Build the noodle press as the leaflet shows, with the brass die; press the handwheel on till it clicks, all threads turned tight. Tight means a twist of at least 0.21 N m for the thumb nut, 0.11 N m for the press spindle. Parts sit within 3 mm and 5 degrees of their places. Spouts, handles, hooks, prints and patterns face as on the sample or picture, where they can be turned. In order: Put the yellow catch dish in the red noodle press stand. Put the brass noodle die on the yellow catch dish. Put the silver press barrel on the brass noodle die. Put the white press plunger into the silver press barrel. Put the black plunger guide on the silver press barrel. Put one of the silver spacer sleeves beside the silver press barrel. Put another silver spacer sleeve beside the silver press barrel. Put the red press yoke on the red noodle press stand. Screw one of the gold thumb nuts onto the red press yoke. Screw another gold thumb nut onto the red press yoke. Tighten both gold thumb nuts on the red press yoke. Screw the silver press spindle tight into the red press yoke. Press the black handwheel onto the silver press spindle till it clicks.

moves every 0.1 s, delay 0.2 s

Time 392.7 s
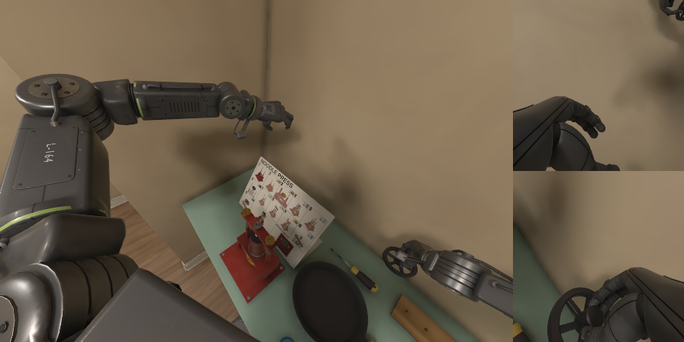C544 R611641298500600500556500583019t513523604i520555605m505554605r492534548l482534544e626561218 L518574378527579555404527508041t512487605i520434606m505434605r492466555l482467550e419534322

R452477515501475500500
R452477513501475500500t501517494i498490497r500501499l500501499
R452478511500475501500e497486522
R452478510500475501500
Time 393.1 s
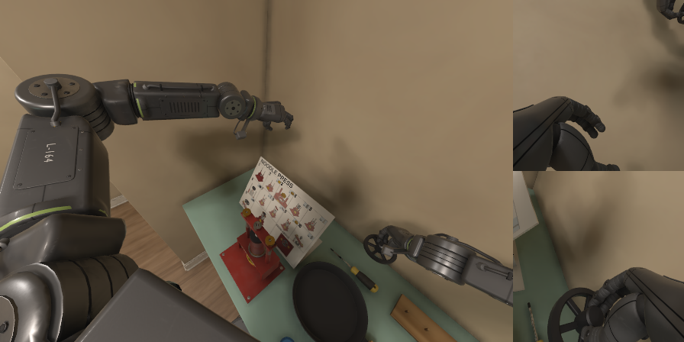C544 R595633305500600500530500595019t513523604i520555605m505554605r492534548l482534544e625558224 L518574378527579555404527508041t512487605i520434606m505434605r492466555l482467550e419534322

R453479508500475500500
R452479506500475500500r499501500
R451479505500475500500
R451479505500475501500e490483528
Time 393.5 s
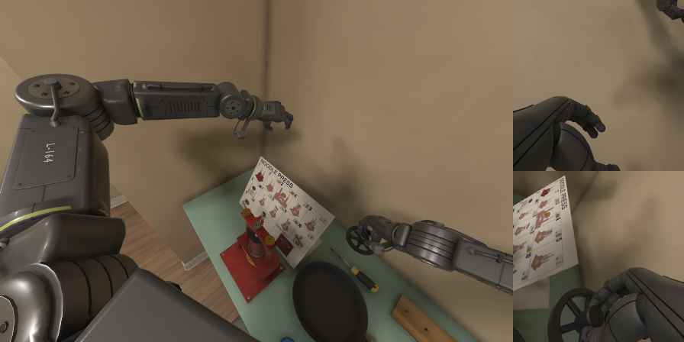C544 R580626309500600500503500600019t512523604i520555605m505554605r492535547l482535543e624554231 L518574378527579555404527508041t512487605i520434606m505434605r492466555l482467550e419534322

R450479504500475501500e487482531
R450479504500475501500e486480531
R448479504500475500500e483481533
R448480504501475500500e480481534
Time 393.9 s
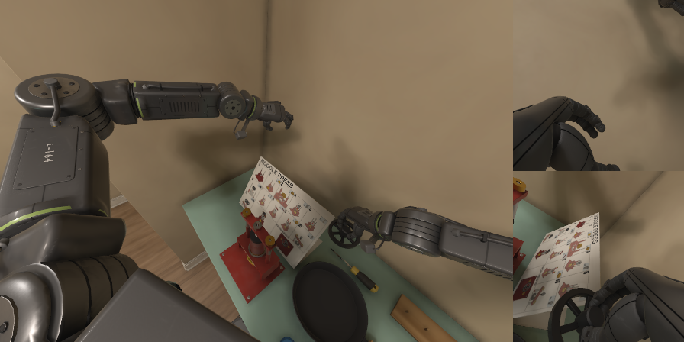C544 R564620311500600500475500597019t512523604i520555605m505554605r491536547l482535543e621549240 L518574378527579555404527508041t512487605i520434606m505434605r492466555l482467550e419534322

R447480504500475500500
R446480504500475501500
R445481504500475501500
R444482504500476501500
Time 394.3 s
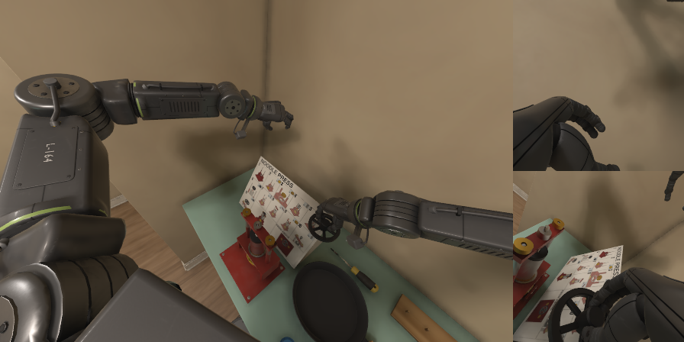C544 R548613313501600500449501586019t512523604i520555605m505554605r491536547l482535543e615543250 L518574378527579555404527508041t512487605i520434606m505434605r492466555l482467550e419534322

R444483505501475501500
R444485505500475501500e467492534
R444487506500475501500e465498534
R446490506500476501500
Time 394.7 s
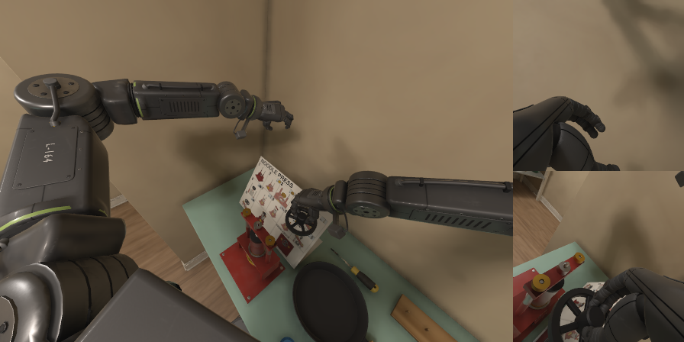C544 R530608315500600500427501568019t512523604i520555605m505554605r491536547l482535543e606537262 L518574378527579555404527508041t512487605i520434606m505434605r492466555l482467550e419534322

R449495507501476501500
R454500507501476501500
R462510506501475501500
R471519504501477501500
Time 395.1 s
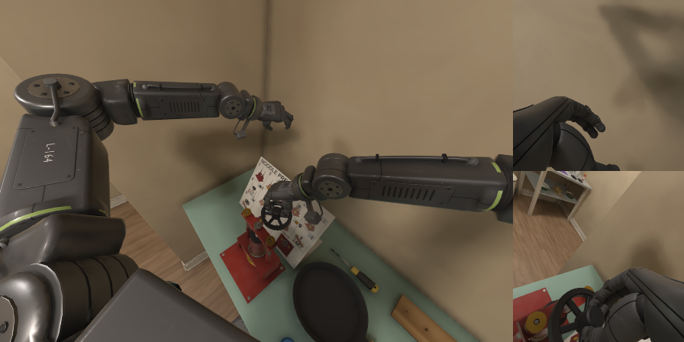C544 R512605318500600499411501546019t512523604i520555605m505554605r491536547l482535543e595538273 L518574378527579555404527508041t512487605i520434606m505434605r492466555l482467550e419534322

R482523502501483501500
R491521500
R497514498500496500500e494512504
Re497505502
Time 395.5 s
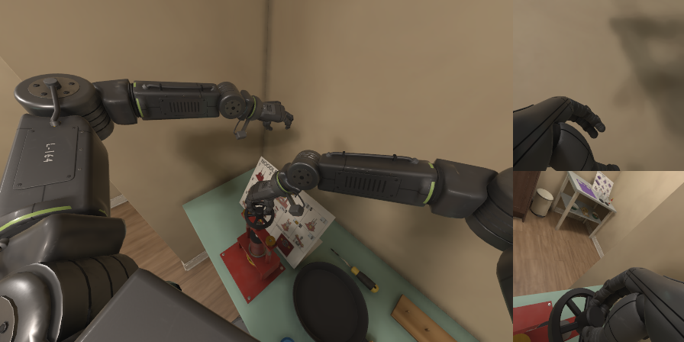C544 R501609320500600500402500522019t512523604i520555605m505554605r491536547l482535543e587549279 L518574378527579555404527508041t512487605i520434606m505434605r492466555l482467550e420534322

hold
R501500498501500500500
hold
hold
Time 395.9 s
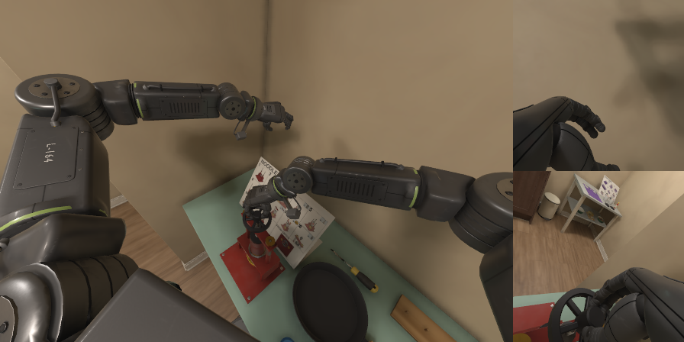C544 R500614320500600499402500518019t512523604i520555605m505554605r491536547l482535543e585552280 L518575378527579555404527508041t512487605i520434606m505434605r492466555l482467550e419534322

hold
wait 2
R502499497
hold
hold
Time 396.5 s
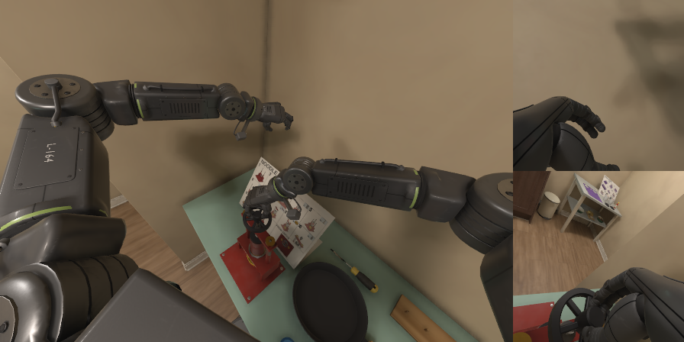C544 R501614320500600500402500518019t512523604i520555605m505554605r491536547l482535543e586552280 L518575378527579555404527508041t512487605i520434606m505434605r492466555l482467550e419534322

hold
hold
R501504498
R501508497
R501512497
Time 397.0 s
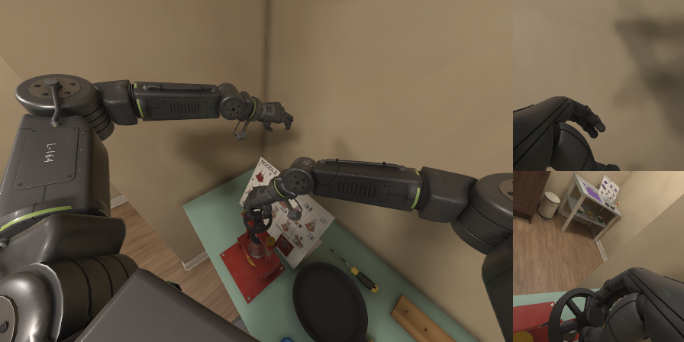C544 R501614320500600500402500518019t512523604i520555605m505554605r491536547l482535543e586552280 L518575378527579555404527508041t512487605i520434606m505434605r492466555l482467550e419534322

R502514497500500501500
R501514498
R501513498e500507500
R501510498
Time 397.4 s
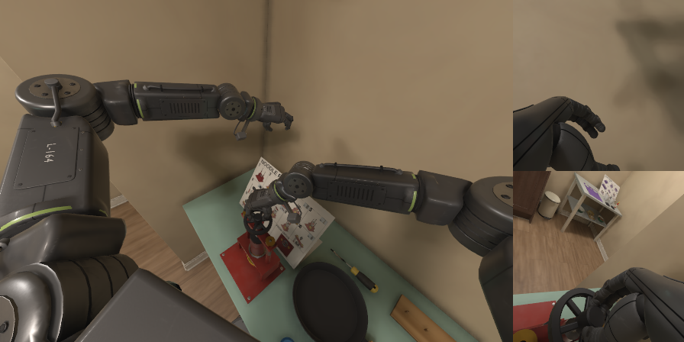C544 R501617319500600500402500518019t512523604i520555605m505554605r491536547l482535543e586554280 L518575378527579555404527508041t512487605i520434606m505434605r492466555l482467550e420534322

R500508498
hold
hold
R501500498
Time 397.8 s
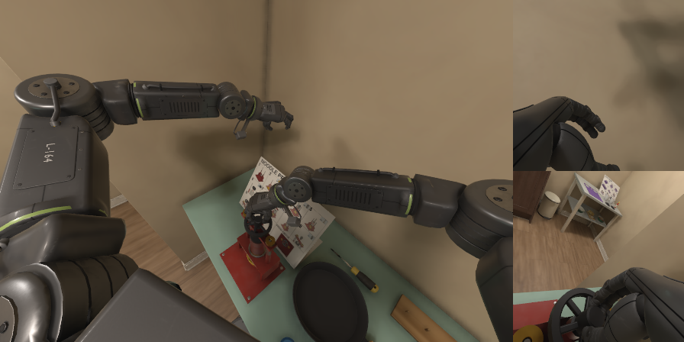C544 R501620319499600500402499518019t512523604i520555605m505554605r491536547l482535543e586555280 L518574378527579555404528508041t512487605i520434606m505434605r492466555l482467550e419534322

R501500498
hold
hold
Rt503526490i498485494m500488495
Rt504532486i498482493m500485494
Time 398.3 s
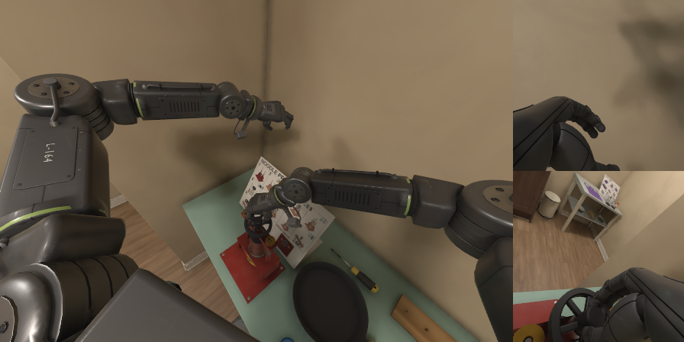C544 R501621319499600500402499518019t512523604i520555605m505554605r491536547l482535543e586556280 L518574378527579555404527508041t512487605i520434606m505434605r492466555l482467550e419534322

Rt505533485i498482493m499485493
Ri497482493m499484493
hold
hold
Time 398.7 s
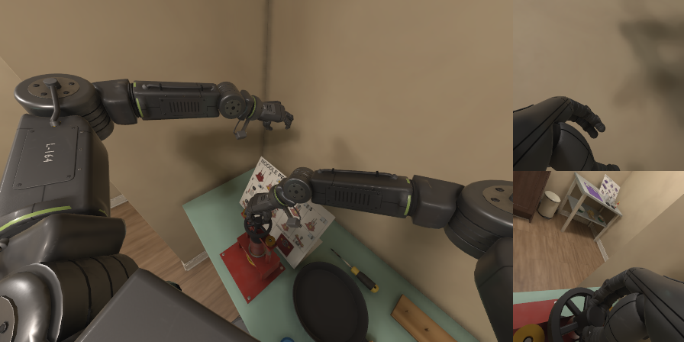C544 R501621319499600500402499518017t512524604i521554605m505554605r491536547l482535543e586556280 L518574378527579555404527508041t512487605i520434606m505434605r492466555l482467550e419534322

R501500498500504500500
R500501498500506500500
R500503498500506500500
R500506498
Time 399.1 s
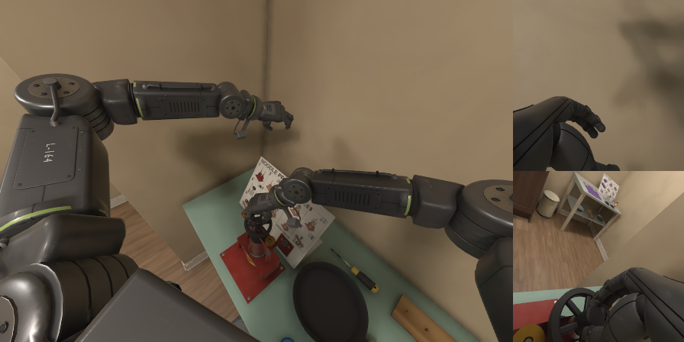C544 R501621319499600500402499520018t512524604i520554605m506554605r491536547l482535543e586555280 L518574378527579555404527508041t512487605i520434606m505434605r492466555l482467550e419534322

R501509498
R501511498
R501513498
R501514498
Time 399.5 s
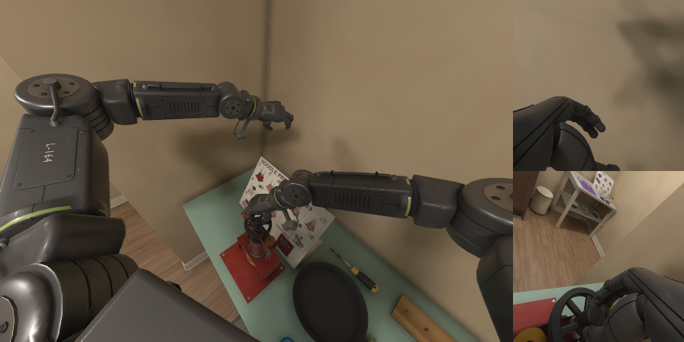C544 R501622320499600500403499524018t511524604i520554605m506554605r491536547l482535543e585555281 L518574378527579555404527508041t512487605i520434606m505434605r492466555l482467550e419534322

hold
R500500500500500500500
hold
hold
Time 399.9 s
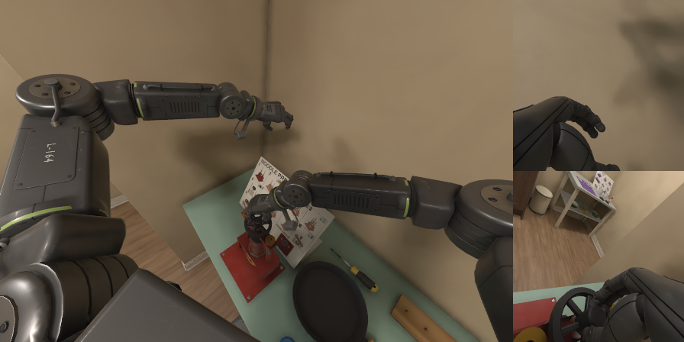C544 R501623320499600501403498524017t511523604i520554605m506554604r491536547l482535543e585556281 L518574379527579555404527508041t512487605i520434606m505434605r492466555l482467550e420534323

hold
hold
R500499498
R500498497
hold
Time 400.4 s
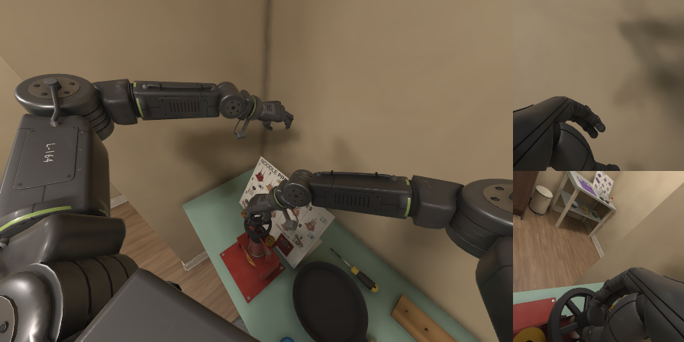C544 R501622320499600501403499524018t512523604i520554605m506554605r491536547l482535543e585555281 L518574378527579555404527508041t512487605i520434606m505434605r492466555l482467550e419534322

hold
hold
hold
R500499497t502518494i499491497m499491496
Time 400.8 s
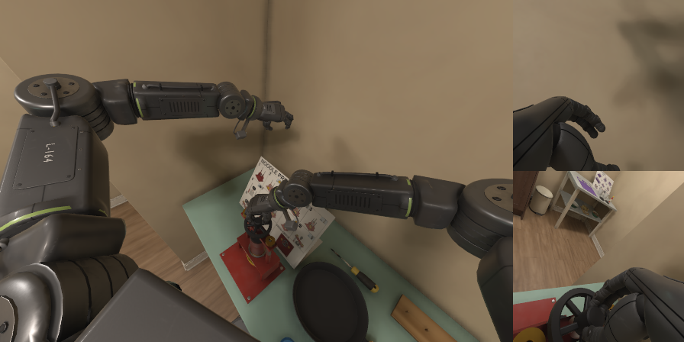C544 R501622319499600500403499524018t511523604i520554605m506554605r491536547l482535543e586555280 L518574378527579555404527508041t512487605i520434606m505434605r492466555l482467550e419534322

Rt501500500i500499500m500499500
Rt500499500i500501500m500501500
R500499497t500499500i500502500m501502500
Rt500499500i500502500m500502500
Rt501498500i500503500m500502500
Rt501493500i500508500m500508500r500500502l500500502
Rt501494500i500506500m500507500r500499503l500499503
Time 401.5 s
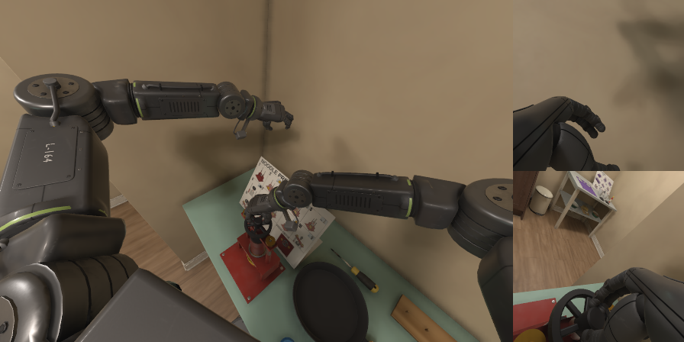C544 R501622319499600500403499524023t511520604i520556605m506557605r491536547l482535543e586555280 L518574378527579555404527508041t512487605i520434606m505434605r492466555l482467550e419534322

Rt501497500i500504500r500498506l500498505
hold
Ri500501500r500500503l500500503
Rr500500502l501500501
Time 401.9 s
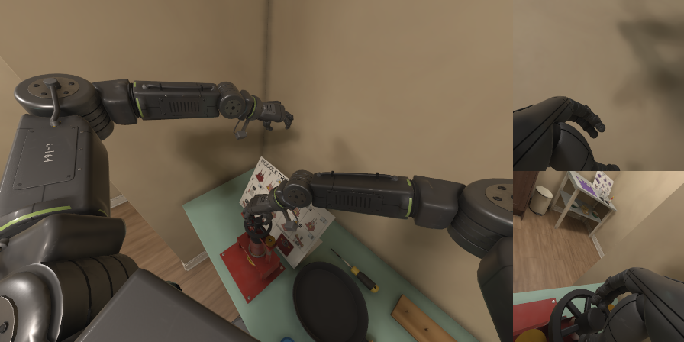C544 R501622319499600501403499524036t512515604i520563605m506564605r491534551l481533546e586555280 L518574378527579555404528508041t512487605i520434606m505434605r492466555l482467550e419534322

R501496498l501500501
R501490497r500500502l501500501
R504481492
R508471481l500500501e514477491
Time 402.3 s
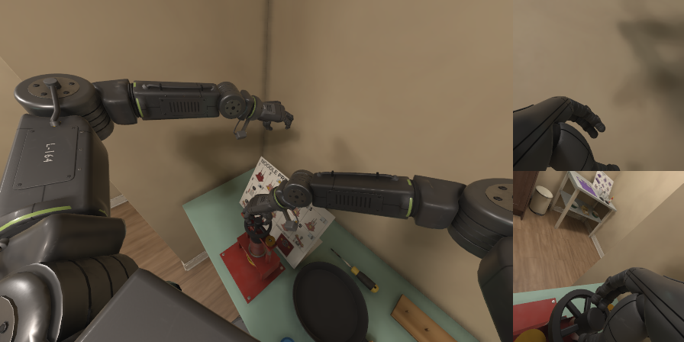C544 R501622319499600501403498524036t512515604i520564605m506564606r491534554l482533549e586555280 L518574378527579555404527508041t512487605i520434606m505434605r492466555l482467550e419534322

R514465470
R518465461
R518471460
R515478467
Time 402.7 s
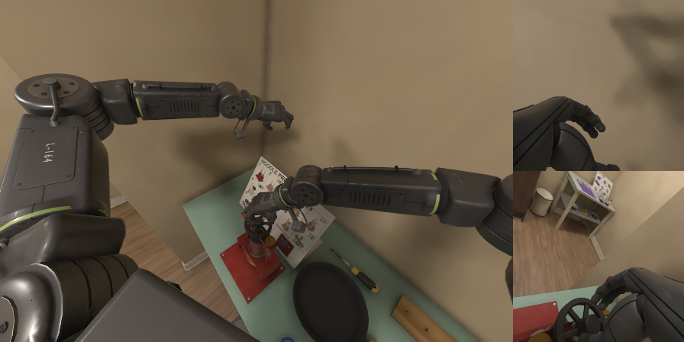C544 R504613313499600501403498525036t512515604i520564605m506564606r491534555l482533550e590548278 L518574378527579555404528508041t512487605i520434606m505434605r492466555l482467550e420534322

R510486477
hold
hold
hold
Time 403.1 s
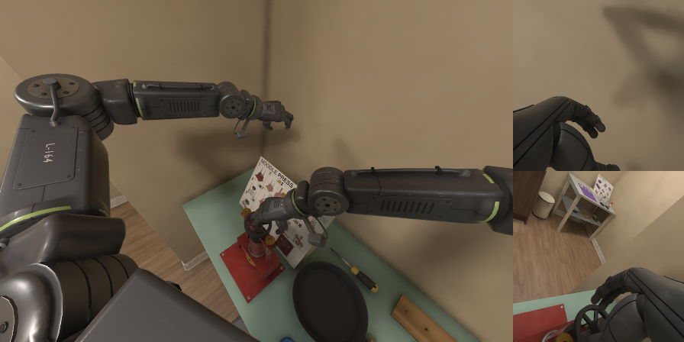C544 R508606304498600501403498525036t512515604i520564605m506564606r491534556l482533550e597541272 L518574378527579555404527508041t512487605i520434606m505434605r492466555l482467550e419534322

hold
hold
hold
hold
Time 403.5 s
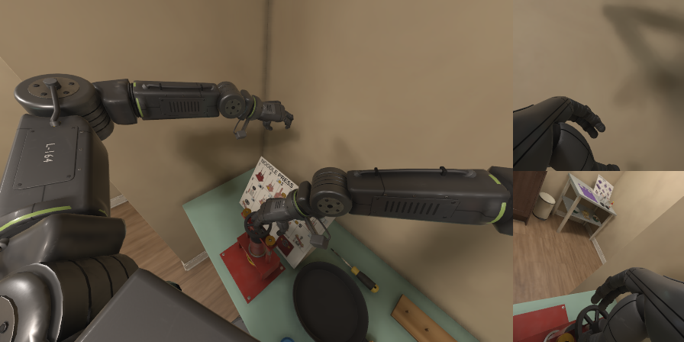C544 R508605303499600501403498524036t512515604i520564605m506564606r491534556l482533550e598541271 L518574378527579555404527508041t512487605i520434606m505434605r492466555l482467550e419534322

hold
hold
hold
hold
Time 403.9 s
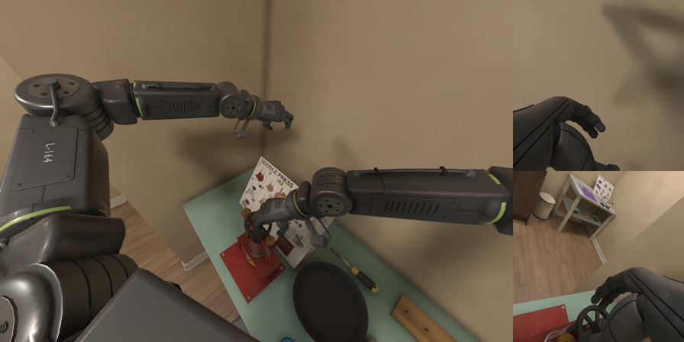C544 R508605303499600501403498524036t512515604i520564605m506564606r491534556l482533550e597541271 L518574378527579555404527508041t512487605i520434606m505434605r492466555l482467550e419534322

hold
hold
hold
hold
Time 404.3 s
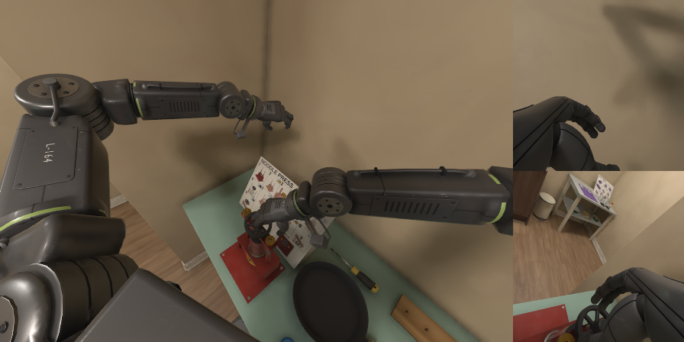C544 R508605303499600501403498524036t512515604i520564605m506564606r491534556l482533550e597541271 L518574378527579555404527508041t512487605i520434606m505434605r492466555l482467550e419534322

done
